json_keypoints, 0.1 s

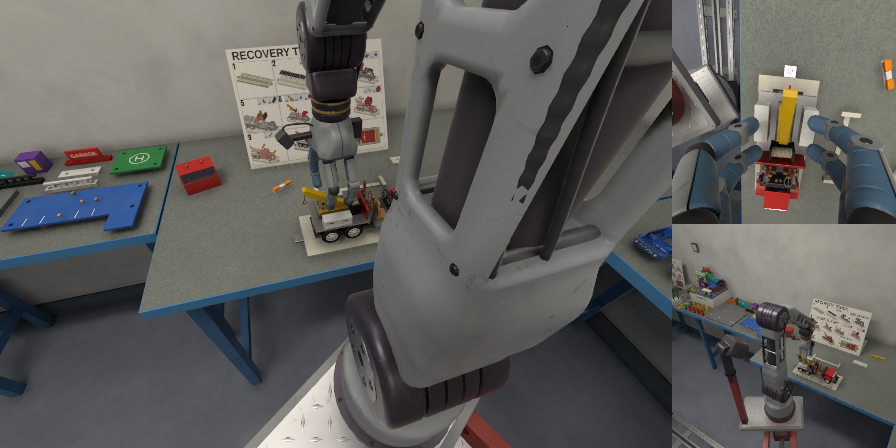R 594 -153 926, -2 2 -100, 92 -39 -2, 53, tips 18 -35 147, 18 34 147, -18 34 147, -18 -34 147. Base. Camera 299 134 1271, 48 -48 -73, -71 -70 0
{"arm": {"points": [596.3, -154.9, 1046.2, 560.3, -138.5, 927.1, 627.6, -167.3, 925.4], "thumb": [18.3, -34.8, 146.6], "index": [18.4, 34.4, 146.6], "middle": [-18.4, 34.4, 146.7], "ring": [-18.4, -34.4, 146.5]}, "base": [0.0, 0.0, 0.000]}

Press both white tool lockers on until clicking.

{"arm": {"points": [594.6, -153.3, 1029.0, 562.3, -134.8, 909.2, 625.8, -171.4, 908.8], "thumb": [18.3, -35.0, 147.0], "index": [18.4, 34.3, 146.6], "middle": [-18.4, 35.1, 146.9], "ring": [-18.4, -35.1, 146.7]}, "base": [0.1, 0.1, 0.000]}
